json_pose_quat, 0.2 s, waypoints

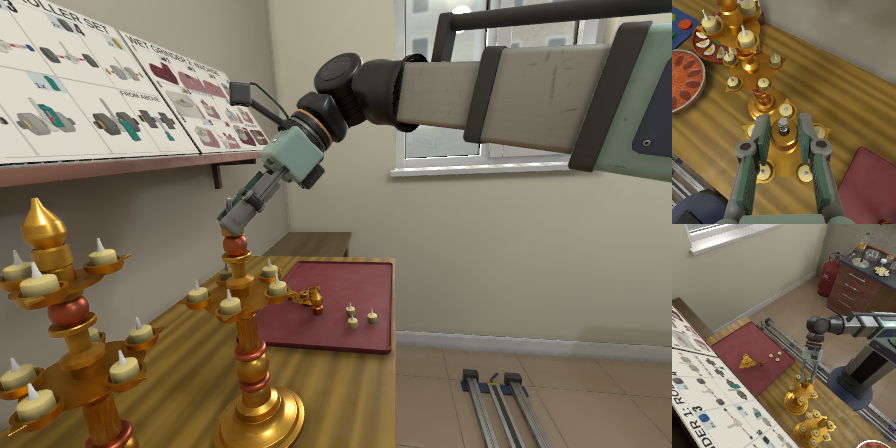R 674 -222 322, 61 43 -67, 58 -82 0, 27. Camera 474 121 403, 19 -95 -25, -98 -18 -6
{"arm": {"position": [0.674, -0.222, 0.322], "rotation": [0.123, -0.871, -0.277, -0.387], "gripper": 0.027}}

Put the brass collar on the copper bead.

{"arm": {"position": [0.674, -0.222, 0.319], "rotation": [0.123, -0.870, -0.279, -0.388], "gripper": 0.018}}
